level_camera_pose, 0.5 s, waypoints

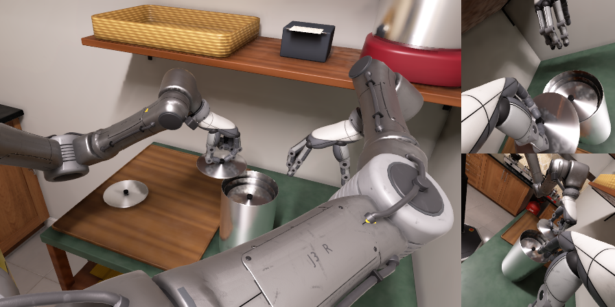R 223 434 619, 0 100 -1, -93 0 38, 104, tips 9 -10 133, 25 113 135, 6 113 135, -12 113 131. L 1 476 731, 0 100 0, -93 0 -38, 3, tips 17 -35 122, 19 -61 123, 7 -48 68, -11 -47 60. Base. Camera 733, 3 52 85, 100 -5 0
R556609405500600499407500538104t500500500i500500500m500500500r500500500 L500619433500600500407500462003t500500500i500500500m500500500r500500500 B500500500

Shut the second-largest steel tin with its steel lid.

R556609405500600499407500538103i500499500m501500500r500501500 L519622421500600500406500466000t501486496i502512494
